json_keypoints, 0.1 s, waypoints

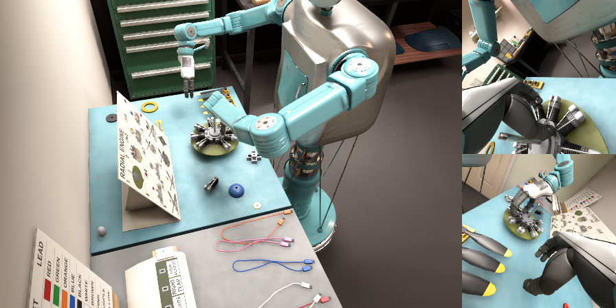R 454 -241 113, 0 0 -100, 26 97 0, 52, tips 15 13 124, 21 80 126, 4 80 125. L 363 -40 73, 4 -10 -99, 49 87 -7, 52, tips 16 -13 125, 21 -80 126, 4 -80 125. Base. Camera 627 930 962, -20 -66 -72, -96 27 2
{"right": {"points": [454.1, -241.0, 233.0, 445.0, -275.7, 113.0, 463.8, -206.3, 113.1], "thumb": [15.3, 13.5, 124.1], "index": [21.3, 80.2, 125.6], "middle": [3.6, 80.5, 125.2]}, "left": {"points": [357.7, -27.6, 192.1, 380.5, -8.5, 70.4, 345.2, -70.8, 75.2], "thumb": [15.8, -13.5, 124.7], "index": [21.0, -80.1, 125.7], "middle": [4.0, -80.5, 125.3]}, "base": [0.0, 0.0, 0.000]}

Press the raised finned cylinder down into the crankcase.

{"right": {"points": [455.8, -241.4, 232.4, 445.6, -275.4, 112.4, 464.6, -207.1, 112.4], "thumb": [15.2, 13.9, 124.0], "index": [21.2, 80.8, 125.8], "middle": [3.6, 79.8, 125.1]}, "left": {"points": [359.1, -27.3, 180.2, 380.3, -8.4, 58.4, 345.6, -69.1, 63.2], "thumb": [14.8, -15.5, 124.7], "index": [20.9, -80.3, 125.7], "middle": [4.0, -81.2, 125.2]}, "base": [-0.1, -0.1, 0.000]}
